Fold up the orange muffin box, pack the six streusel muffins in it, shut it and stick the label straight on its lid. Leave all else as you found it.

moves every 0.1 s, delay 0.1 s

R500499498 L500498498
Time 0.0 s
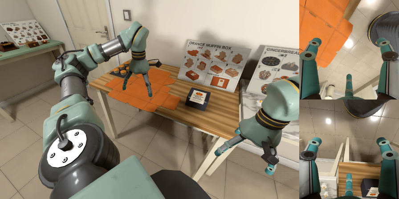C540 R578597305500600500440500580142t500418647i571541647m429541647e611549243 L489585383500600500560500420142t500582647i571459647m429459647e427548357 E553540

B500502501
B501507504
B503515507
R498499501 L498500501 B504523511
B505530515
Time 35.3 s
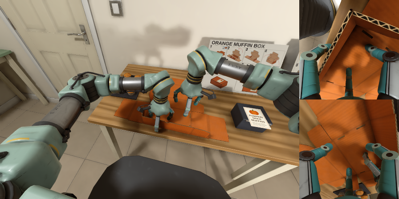C544 R545606355499600501404500472092t500446646i547527646m453527647e595548306 L512624346501600502427500569089t500553647i546474647m456473647e442567340 E514544

hold
Lm493501501
R500500501
hold
hold
R510491492500505509500t500504500i497498500m503499500 Lm492500500
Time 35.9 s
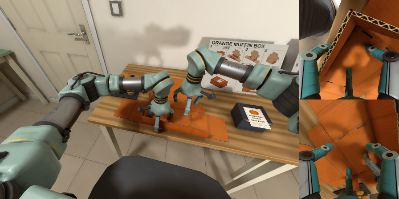C544 R544606356499600501404500472092t500446646i547527646m453527647e595548306 L512624346501600502428500569089t500553647i546474647m455474647e442567340 E514544

R520482483500511517500t500512498i490494498m510494498
R531474472499517527500t500512497i489494497
R534472462499521533500t500511494i489494494m510494494 Lt500501500
R531477452499522536500t500510491i487492488m512493487 Lm492500501
R525485443499523538500t500513490i489493490m511494489
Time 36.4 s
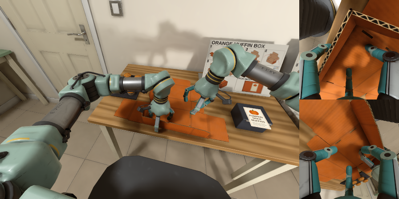C544 R552599347472596503404473489064t500460642i534520642m465520643e610553296 L512624346501600502428500569090t500553647i546474647m455474646e442567340 E514544

R517497434499522538500t500510494i499499499m502499499
R509508429499521538500t500504500i496498500m504498501 Lm491500501
R498521439500518533500t500493504i499500498m501499498e533562409
R489530455500515527500t500496499i499499496
R484533478500510518500t500502496i500500497
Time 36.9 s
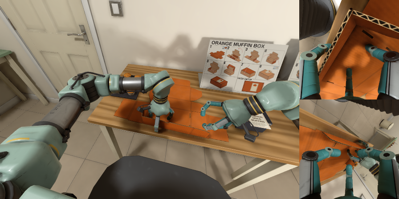C544 R554601322431570518431429514046t500466637i526515634m474515634e634579257 L512624346501600501428500569090t500554646i546474647m455474646e441567341 E514544

R484530495t500506496i499499499m502499499
R488521503 Li497500500m491499502
Rt500504498i491495496m509495495 Lt500499501m490499502
Rt500499500i499500500m501500500
Rt500499500
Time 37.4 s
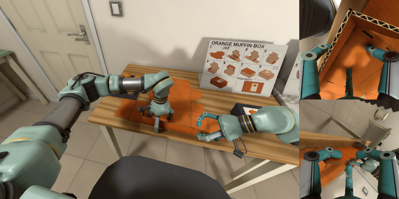C544 R550609321426564521438423517035t500473632i521512631m479512631e633587252 L512624346502600501428500569089t500553647i545473646m455474647e441568340 E514544

Rt500499501 Lm490499501
Ri502501501
R500500503t500501500 Lm489498501
R506499512 Li499501500
R511499522 Lm489498500
R512499533
